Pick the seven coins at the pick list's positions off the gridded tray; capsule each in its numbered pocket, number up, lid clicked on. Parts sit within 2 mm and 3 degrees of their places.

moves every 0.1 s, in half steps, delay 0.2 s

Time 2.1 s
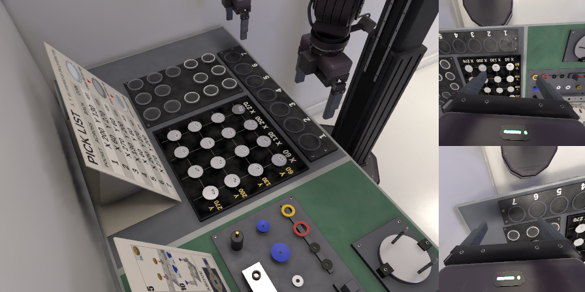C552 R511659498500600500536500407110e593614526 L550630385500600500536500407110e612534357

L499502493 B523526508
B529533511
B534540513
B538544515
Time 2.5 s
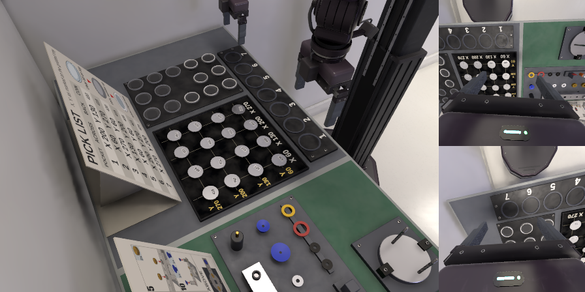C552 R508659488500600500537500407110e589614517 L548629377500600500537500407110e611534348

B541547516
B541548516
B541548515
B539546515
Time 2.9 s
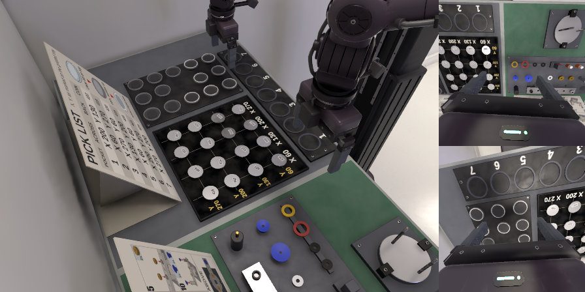C552 R499659458500600500541500409110e579614491 L545630348500600500541500409110e609534323

B536542514
B532537513
B527530510
B520523508
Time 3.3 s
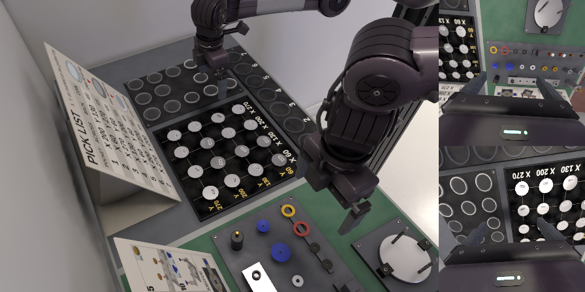C552 R492659426500600501545500411110e571614464 L543630318500600501546500411110e608534297

B513515505
hold
hold
hold
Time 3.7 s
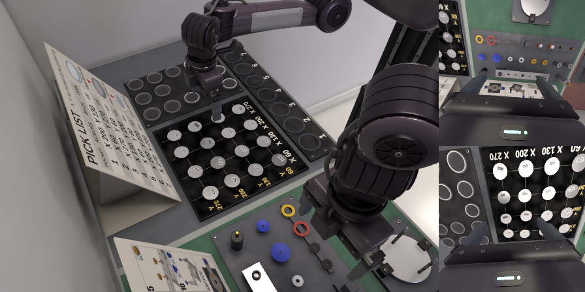C552 R489659409500600501548500412110e567614449 L542630303500600501548500412110e608534284

hold
hold
hold
hold
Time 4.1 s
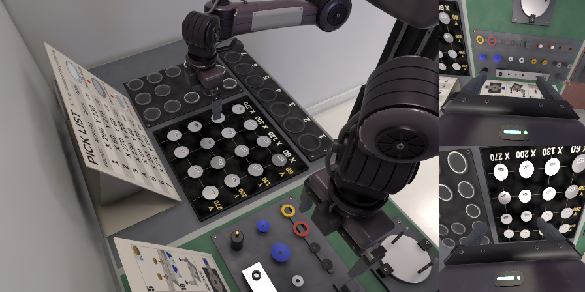C552 R489659411500600500548500412110e566614449 L542629305500600500548500412110e608534284

hold
hold
hold
hold
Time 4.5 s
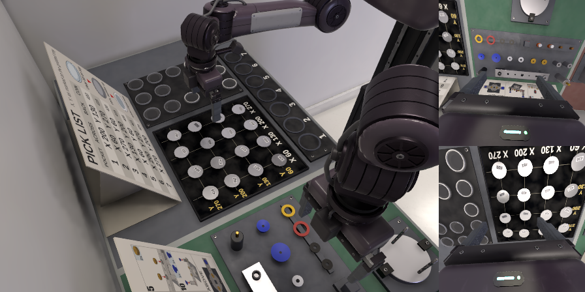C552 R489659409500600500548500412110e566614449 L542630303500600501548500412110e608534283

R497498500
R489490491498498504500
R478482482497494511500
R467472473495492518500
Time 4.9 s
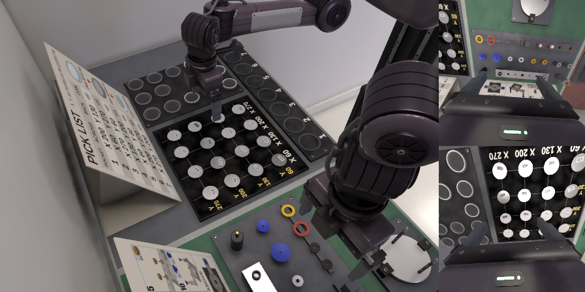C552 R489659410500600500548500412110e566614449 L542630303500600500548500412110e608534283

R460462463494490522500
R456452453492486527500
R454442442490482531500
R457436433490478534500
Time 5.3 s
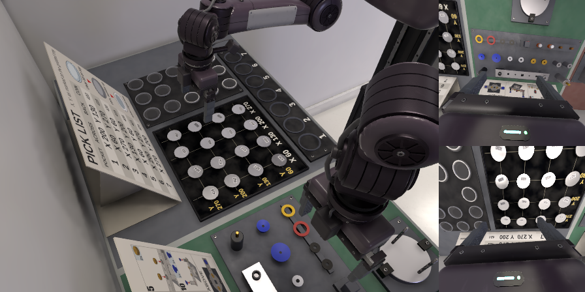C552 R482653403488599497553504415110e560615452 L542630303500600500548500412110e608534283

R464434429489474535500
R474434426489468535500
R488436423489466535500
R504444428489462532500
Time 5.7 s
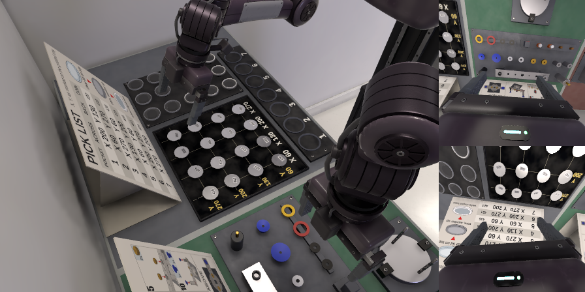C552 R472639388464593487564514424110e546614459 L542630303500600500548500412110e608534283

R516458438493460528500
R529476451498458524500e415456541
R536496471501458518500e415446547
R540516496505460514500e422438551
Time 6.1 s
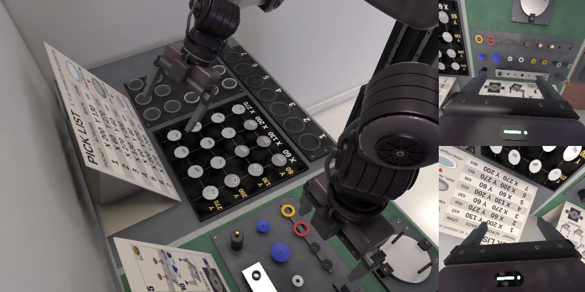C552 R472627372449580469578527443110e528608468 L542630303500600500548500412110e608534283

R540538520510464507500e430432551
R535554546514468500500e439426552
R530562573520472495500e449422553
R525568597523480489500e461420555
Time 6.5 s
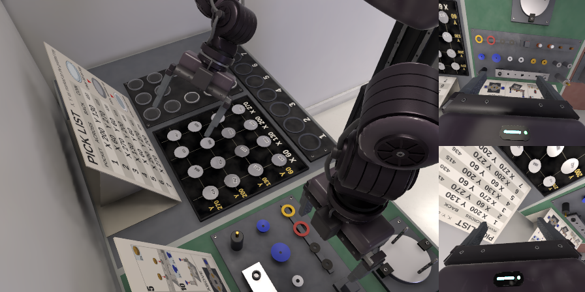C552 R480631370451576458587539470110e511595479 L542630303500600500548500412110e608534283

R520570618525488485500e473420556
R518566634526494484500e483422555
R518556642526500481500e491426552
R519546646525506477500e501430551
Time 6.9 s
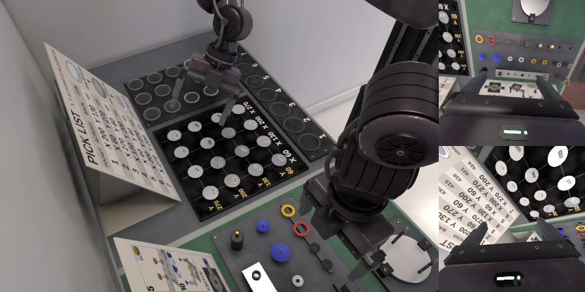C552 R486646390463586464593536490110e502577493 L542630303500600500548500412110e608534283

R524538642522512477500e510438546
R530530634521514478500e514446542
R533520623518516478500e519452537
R535514607516518479500e517460533
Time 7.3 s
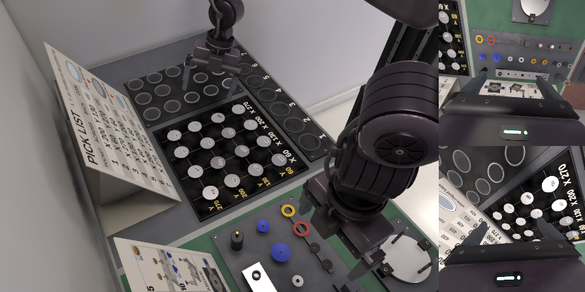C552 R490657421477596482597522492110e503561505 L542630304500600500548500412110e608534283

R537510592513518482500e519470526
R537506575509516483500e522478523
R533502559506514486500e519480520
R525500545505512490500e512484510
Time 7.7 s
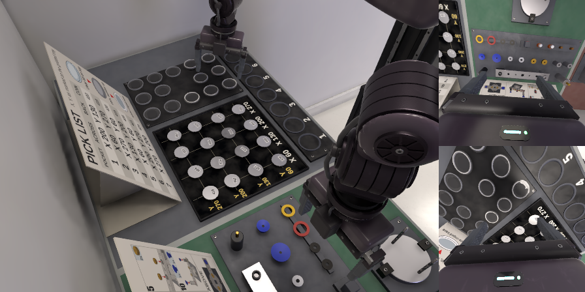C552 R498660446491599496598508480110e508551513 L542630304500600500548500412110e608534283

R519500529504508493500
R512500513
R504500504
R501498501500500500500
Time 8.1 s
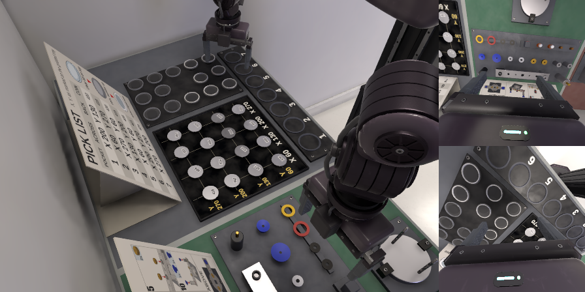C552 R504661456499600500596501472110e512547517 L542630304500600500548500412110e608534283

hold
hold
hold
hold
hold
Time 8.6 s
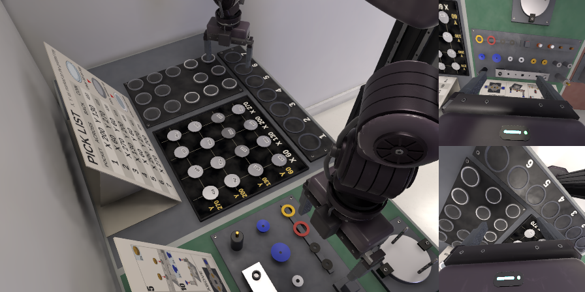C552 R504661456500600500596500471110e512547517 L542630304500600500548500412110e608534283

R503498500
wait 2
R503502500500500500460
R503512500500500500460
R504528502500500500460
R506550503
R506562500500500500460
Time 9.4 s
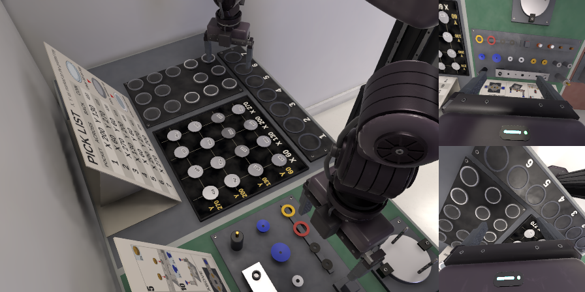C552 R504662456500600500596500471110e512548517 L542630304500600500548500412110e608534283

R506550500500500500472
R503528500
R503510500
hold
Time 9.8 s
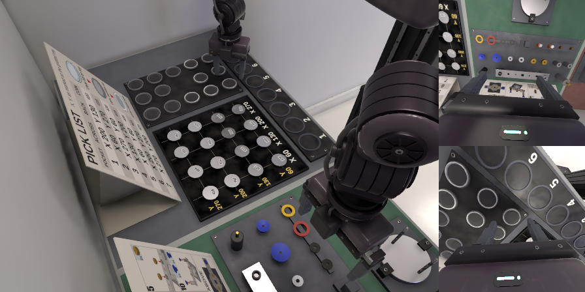C552 R505674456500600500596500471061e508553512 L542630304500600500548500412110e608534283

hold
hold
hold
hold
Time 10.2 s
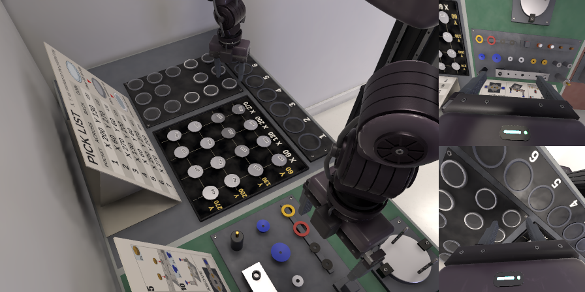C552 R505675456500600500596500471061e508554512 L542630304500600500548500412110e608534283

hold
R501512501
R501526501
R503528500
R503520500
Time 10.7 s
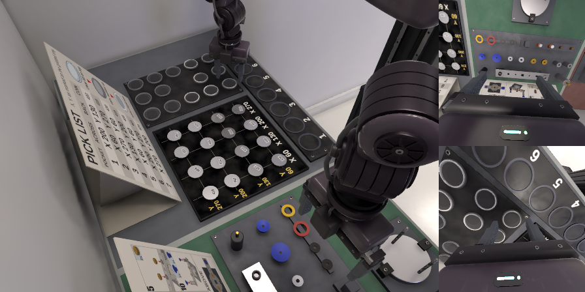C552 R505677456500600500596500471061e508554512 L542630304500600500548500412110e608534283

R501510501
hold
hold
R503500500500500500479
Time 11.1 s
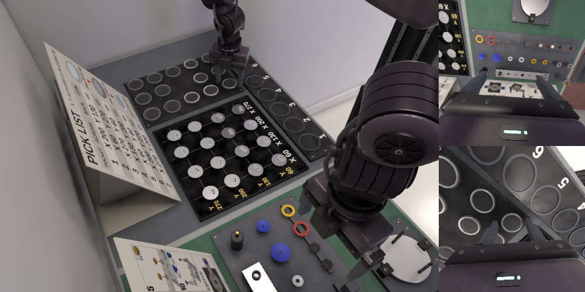C552 R505681456500600500596500471061e506557510 L542630304500600500548500412110e608534283

hold
R500500500
hold
hold
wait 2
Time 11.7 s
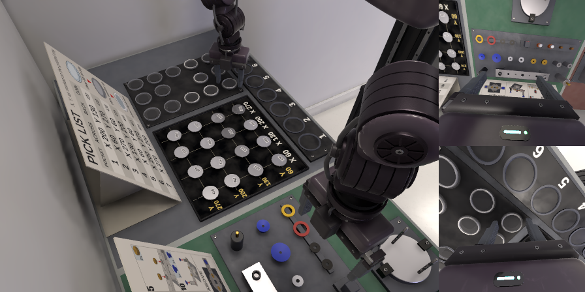C552 R505681456500600500596500471061e506557509 L542630304500600500548500412110e608534283

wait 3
R501500501500500500493
R501500501500500500504
hold
hold
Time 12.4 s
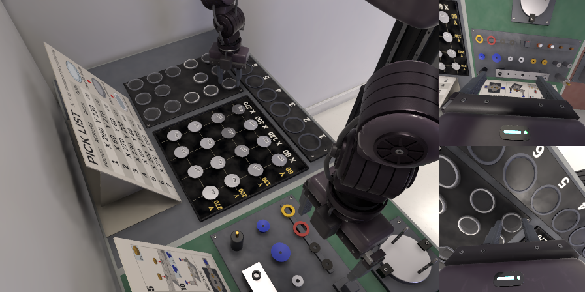C552 R505681456501600500596500471045e506557509 L542630304500600500548500412110e608534283

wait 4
R503492500
R504484499
R512476489
R526472475
R547476453
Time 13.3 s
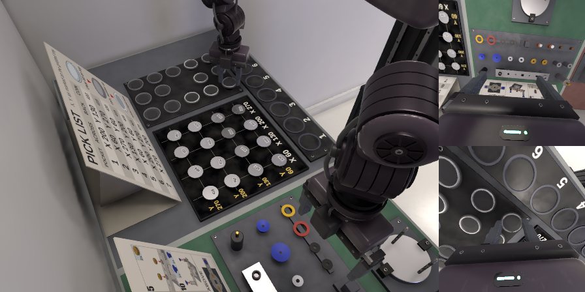C552 R505679456500600500596500471045e507556510 L542630304500600500548500412110e608534283

R566484433e472530461
R576490423e462542439
R576494420e464552427
R578498422e470562416
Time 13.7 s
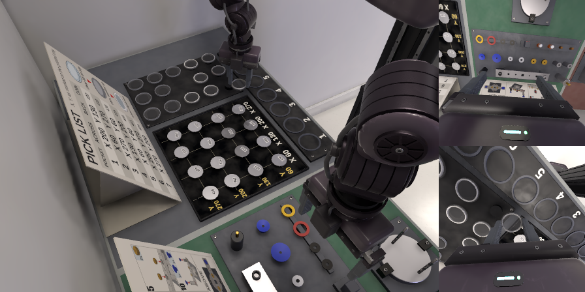C552 R515675446500600500596500471045e504559506 L542630304500600500548500412110e608534283

R580500422e478566406
R579500421e486568398
R579500421e498568390
R578500422e509564387
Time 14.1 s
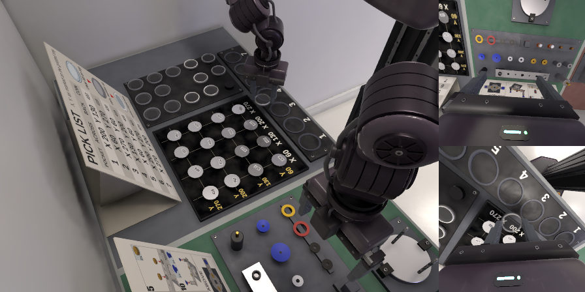C552 R531674428500600500596500471045e497572488 L542630304500600500548500412110e608534283

R576498423e524558388
R572504430e532550399
R564508437e535540412
R548512452
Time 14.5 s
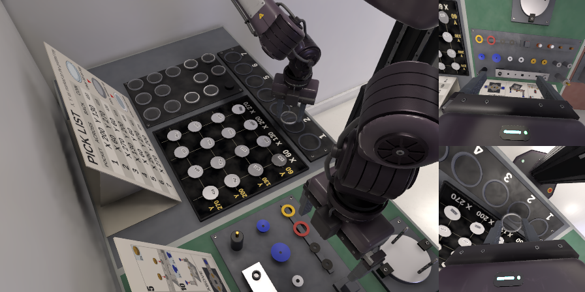C552 R548674410500600500596500471045e499587464 L542630303500600500548500412110e608534283

R534514469
R520512484
R509506495
R503502500
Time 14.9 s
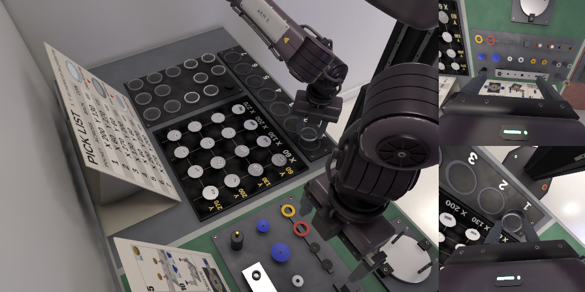C552 R559677398500600501596500471045e506594448 L542630303500600500548500412110e608534283

hold
hold
hold
hold
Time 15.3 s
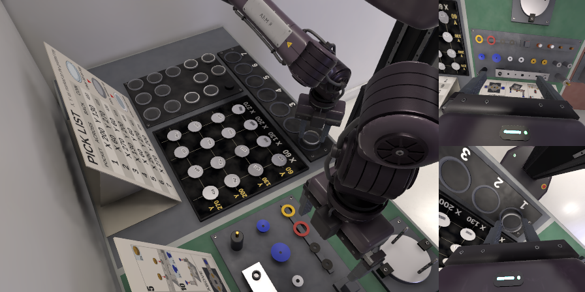C552 R560678397500600500596500471045e507595447 L542630303500600500548500412110e608534283

hold
R501500504
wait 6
R498508504
R497518503
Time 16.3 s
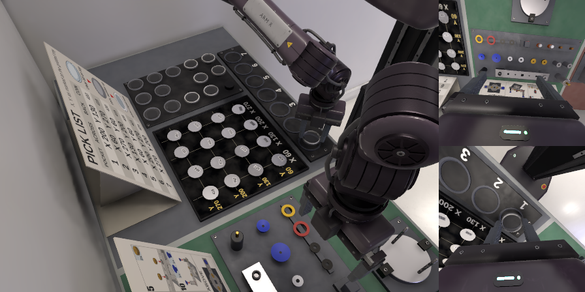C552 R560678397500600500596500471045e507595447 L542630303500600500548500412110e608534283

R498520504
R500516503
R501510501
R501504501499500501510
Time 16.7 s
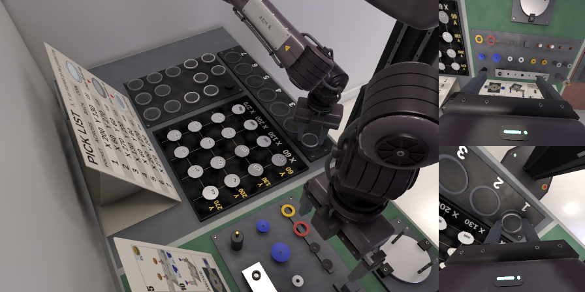C552 R560682397500600501596500471045e507595448 L542630303500600500548500412110e608534283

hold
R500500503500500500500
hold
hold
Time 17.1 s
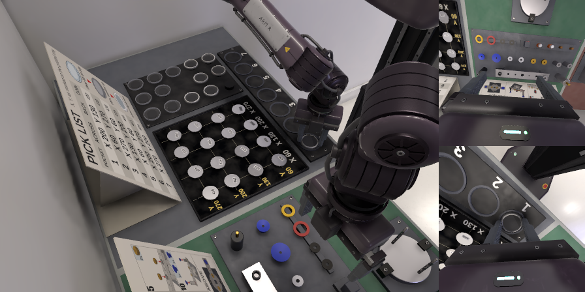C552 R560683397500600500596500471048e507595449 L542630303500600500548500412110e608534283

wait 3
R501492501
R500482503
R487474504
R473470506500502500497
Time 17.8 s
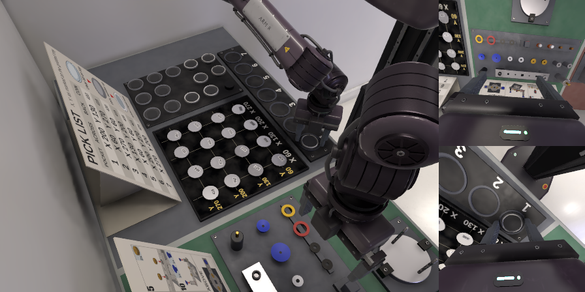C552 R560682397500600500596500471055e507595448 L542630303500600500548500412110e608534283

R447472511
R426478515500502500500e461462534
R415486514500504500500
R412492514500504500500
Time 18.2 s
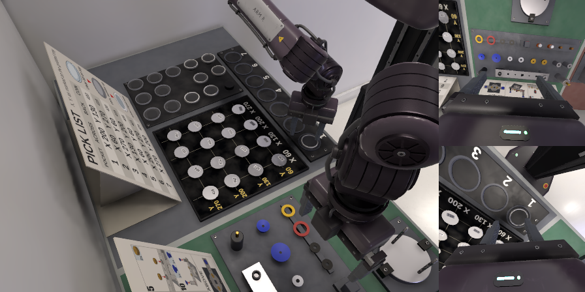C552 R553676398500600500596500470055e503592452 L542630303500600500548500412110e608534283

R410496515500504500500
R412500514
R412500514500502500500
R412500514500504500500
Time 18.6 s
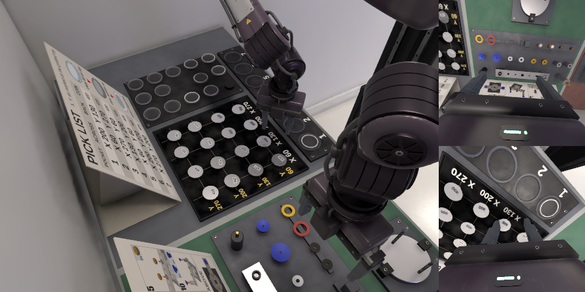C552 R533674401500600500595500468052e496583462 L542630303500600500548500412110e608534283

R419500513
R429504512499502501500e489476518
R443508509499504501500
R462512509
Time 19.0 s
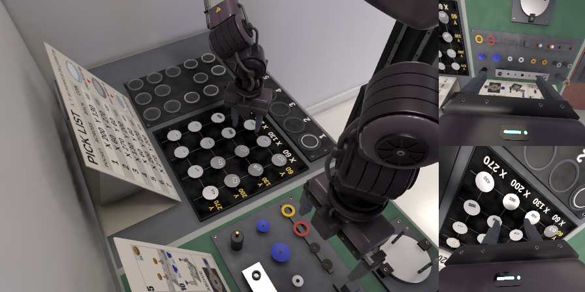C552 R514674404501600501594500466052e493577470 L542630303500600500548500412110e608534283

R480510505
R491506503
hold
hold
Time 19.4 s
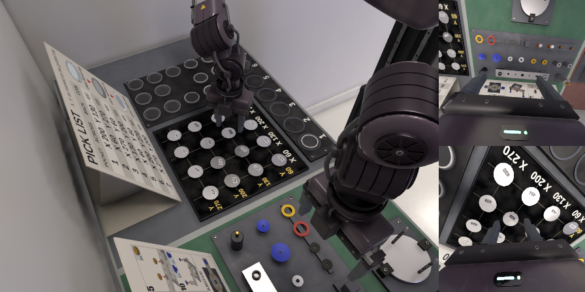C552 R505677406500600500593500464052e493575472 L542630304500600500548500412110e608534283

hold
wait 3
R500512503
R500526503
R501528504
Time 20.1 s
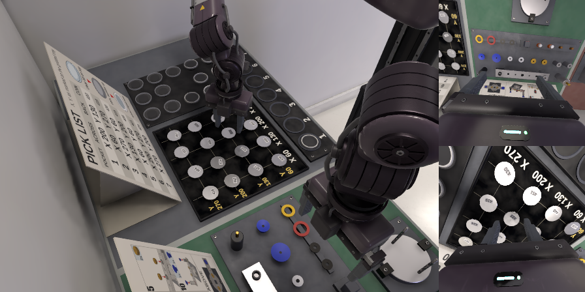C552 R504677406500600500593500464052e493575472 L542630303500600500548500412110e608534283

R501522504
hold
R501502501
hold
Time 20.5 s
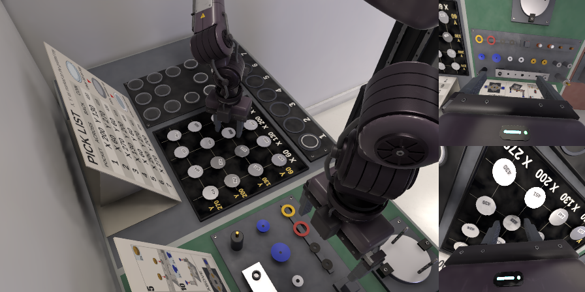C552 R504683406500600500593500464052e494577471 L542630303500600500548500412110e608534283

R501500501500500500481
hold
hold
hold
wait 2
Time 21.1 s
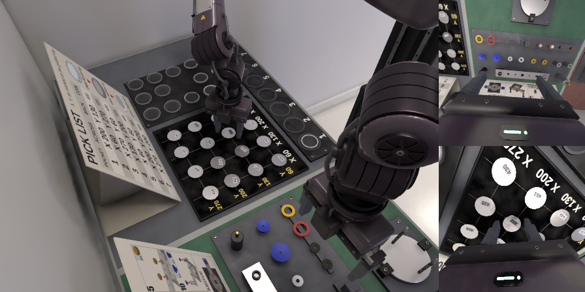C552 R504683406500600500593500464050e494578471 L542630303500600500548500412110e608534283

hold
R501500501500500500493
R501500501500500500504
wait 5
R501492501
R504482502
R511472500
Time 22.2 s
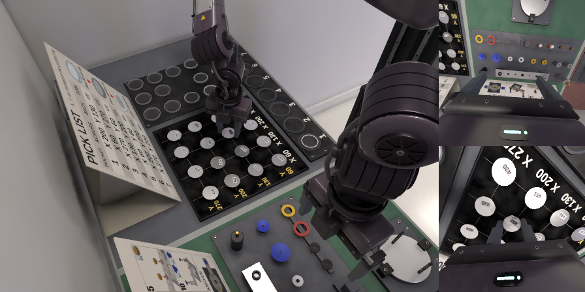C552 R504683406500600500593500464039e494578471 L542630303500600500548500412110e608534283

R528468498
R554470496500498500500
R577474491500496500500e501508480
R589484490500496500500e504516469
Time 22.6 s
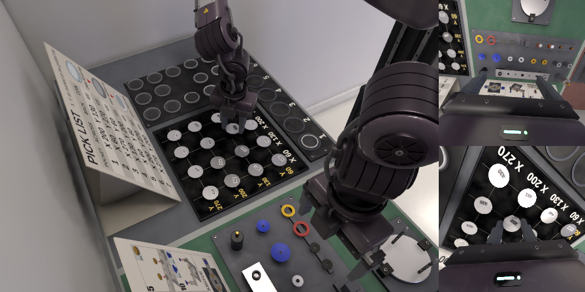C552 R508677405500600500593500464039e493577472 L542630304500600500548500412110e608534283

R591492489500496500500e510524464
R591496489500496500500e514530459
R592498490e518532455
R592500490500496500500
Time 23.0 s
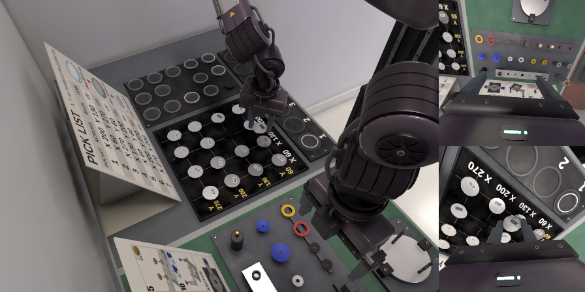C552 R528674402500600500595500467039e495580466 L542630303500600500548500412110e608534283

R592500490
R582502491500498500500e524528447
R572506493500496500500e518512440
R558512495e514508451
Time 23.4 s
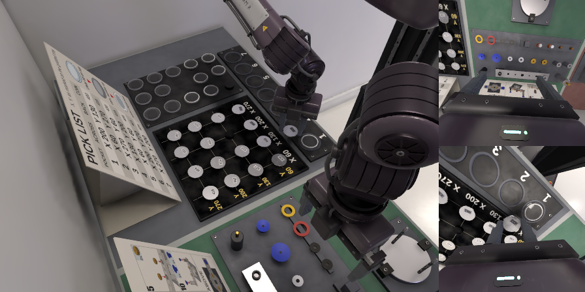C552 R548674399500600500595500470039e500588456 L542630303500600500548500412110e608534283

R541514497
R523512501
R510506502
hold
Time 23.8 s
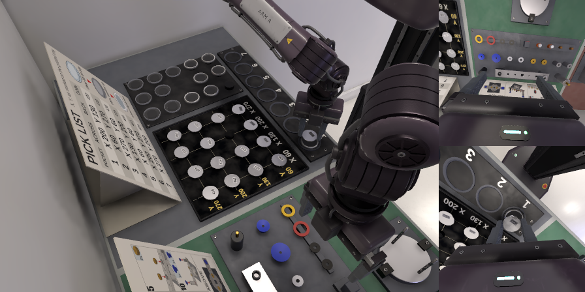C552 R559677397500600500596500471039e504591446 L542630303500600500548500412110e608534283

hold
hold
R501508501
R501516501
